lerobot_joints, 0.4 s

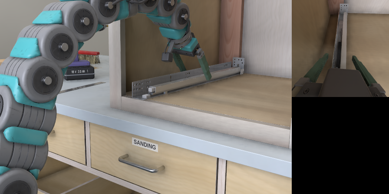R joints 4 7 -1 14 8 20 -2, 733 0 104, 64 6 -76, 0 -100 -8, 80. Torso joints 196. Camera -270 -666 301, 74 64 -22, 65 -76 0
{"j1.pos": 3.9, "j2.pos": 7.0, "j3.pos": -0.8, "j4.pos": 14.4, "j5.pos": 7.9, "j6.pos": 20.5, "j7.pos": -2.4, "grip.pos": 100, "t1.pos": 195.7}

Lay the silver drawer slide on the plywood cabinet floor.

{"j1.pos": 4.2, "j2.pos": 1.5, "j3.pos": 1.6, "j4.pos": 20.0, "j5.pos": 7.3, "j6.pos": 16.7, "j7.pos": -5.4, "grip.pos": 100, "t1.pos": 195.7}
